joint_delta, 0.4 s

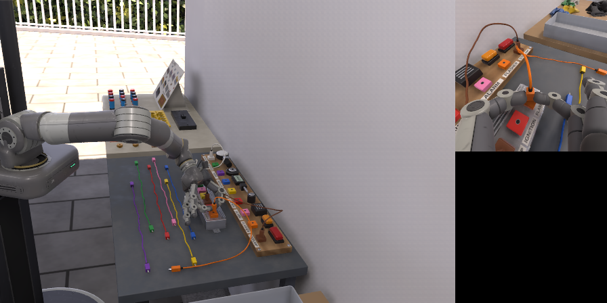R joints 8 76 60 105 98 -120 89, 657 179 72, 65 -50 -56, -61 -79 0, 10, tips 0 -19 157, 30 104 172, 0 14 160, -30 104 171. Torso joints 773. Base. Camera 910 -1108 863, -15 91 -39, 98 19 6

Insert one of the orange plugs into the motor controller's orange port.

R498503495500495501502490t500522486i500495502m500466474r500496503 B500500500
